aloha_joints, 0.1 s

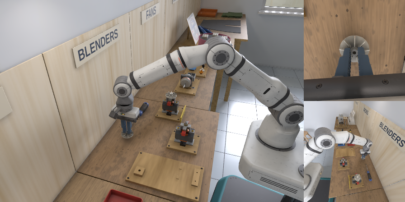R joints -28 48 70 0 62 -72, 647 317 52, 0 0 -100, 98 18 0, 12. Torso joints 386. Camera 185 915 695, 41 -73 -55, -87 -49 0
[-0.496, 0.837, 1.221, 0.000, 1.087, -1.258, 0.11, 0.386]

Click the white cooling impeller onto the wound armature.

[-0.503, 0.676, 1.433, 0.000, 1.040, -1.251, 0.00, 0.386]
